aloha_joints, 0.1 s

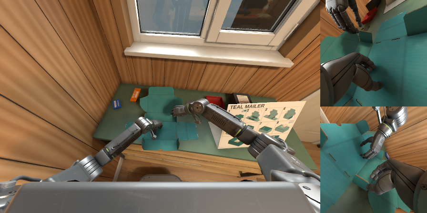R joints 34 38 -56 91 70 -48 -65, 506 -114 95, 35 -1 -94, -1 100 -1, 19, tips 13 24 105, 17 55 105, 4 55 106, -12 51 102, -23 53 92. L joints 15 18 -47 89 23 -53 0, 439 17 16, -4 3 -100, -72 69 5, 40, tips 13 -13 105, 17 -65 105, 4 -66 105, -10 -66 102, -23 -67 92. Torso joints 819. Base. Head 0 54. Camera 124 -2 720, 59 0 -81, 0 -100 0
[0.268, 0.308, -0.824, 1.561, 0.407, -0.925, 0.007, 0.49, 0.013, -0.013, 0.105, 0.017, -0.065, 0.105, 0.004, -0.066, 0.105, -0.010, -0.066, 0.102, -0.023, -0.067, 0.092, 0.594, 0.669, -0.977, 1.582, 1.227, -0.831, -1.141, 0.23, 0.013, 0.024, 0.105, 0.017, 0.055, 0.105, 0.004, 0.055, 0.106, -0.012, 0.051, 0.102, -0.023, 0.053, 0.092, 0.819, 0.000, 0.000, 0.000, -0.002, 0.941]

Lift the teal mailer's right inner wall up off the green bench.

[0.273, 0.302, -0.833, 1.526, 0.404, -0.938, 0.003, 0.43, 0.013, -0.013, 0.105, 0.017, -0.050, 0.103, 0.003, -0.070, 0.106, -0.010, -0.066, 0.102, -0.023, -0.067, 0.092, 0.582, 0.748, -0.940, 1.713, 1.177, -0.876, -0.935, 0.57, 0.013, 0.009, 0.105, 0.018, 0.069, 0.105, 0.004, 0.068, 0.106, -0.011, 0.066, 0.102, -0.023, 0.069, 0.092, 0.819, 0.000, 0.000, 0.000, 0.000, 0.941]
